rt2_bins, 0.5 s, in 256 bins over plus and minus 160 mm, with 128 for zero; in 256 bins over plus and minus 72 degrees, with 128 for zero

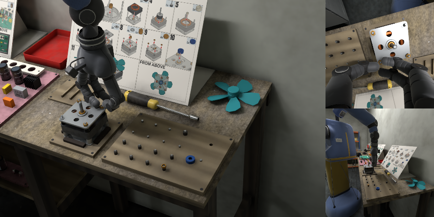R 667 22 63, -1 0 -100, -65 76 0, 0, tips 0 -13 159, 15 13 161, -15 7 159. Camera 787 -917 766, 2 79 -62, 99 -9 -7

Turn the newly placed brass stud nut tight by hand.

0 129 123 128 128 127 34 255 128 130 127 128 127 127 128 126 127
